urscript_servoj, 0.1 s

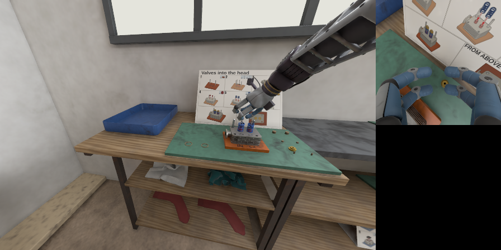R joints 4 8 98 34 50 29, 879 70 78, 46 40 -79, 65 -76 -1, 20, tips 19 -18 131, 18 18 131, -18 18 131, -18 -18 131. Torso joints 55. Base. Camera 314 207 261, 90 17 -40, 18 -98 0
servoj([0.0656, 0.1469, 1.7176, 0.5986, 0.8757, 0.4980])
rq_move(214)
set_thumb([0.019, -0.018, 0.131])
set_index([0.018, 0.018, 0.131])
set_middle([-0.018, 0.018, 0.131])
set_ring([-0.018, -0.018, 0.131])
set_torso([0.055])
set_base([0.000, 0.000, 0.0000])

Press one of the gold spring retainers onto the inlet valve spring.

servoj([0.0639, 0.1757, 1.7295, 0.6047, 0.8065, 0.5169])
set_thumb([0.019, -0.018, 0.130])
set_middle([-0.018, 0.019, 0.131])
set_ring([-0.018, -0.019, 0.131])
